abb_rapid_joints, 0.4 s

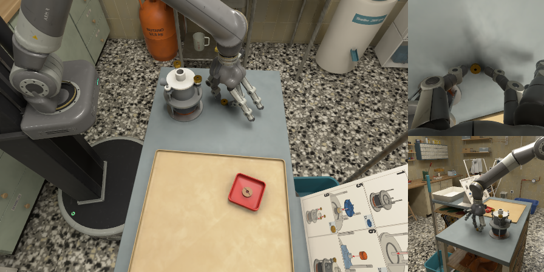R joints -2 30 -8 99 -11 61 21, 618 -36 890, 0 0 -100, 71 -70 0, 36, tips 0 -31 176, 30 124 157, 0 29 178, -30 124 157. Torso joints 676. Camera 476 -603 1563, 6 53 -85, 99 -14 -2
MoveAbsJ [-2.2,29.7,-7.7,98.6,-11.4,60.7,20.7], vmax, fine, tool0;
g_MoveTo 35.9;
Set_thumb [0.0,-30.5,175.9];
Set_index [30.3,124.2,157.0];
Set_middle [0.0,28.6,178.5];
Set_ring [-30.3,124.3,156.9];
Set_torso [675.7];

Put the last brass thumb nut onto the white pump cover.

MoveAbsJ [-2.1,30.3,-7.7,98.8,-11.0,59.7,20.9], vmax, fine, tool0;
g_MoveTo 36.2;
Set_thumb [0.0,-30.7,175.8];
Set_middle [0.0,29.5,178.4];
Set_ring [-30.3,124.3,156.8];
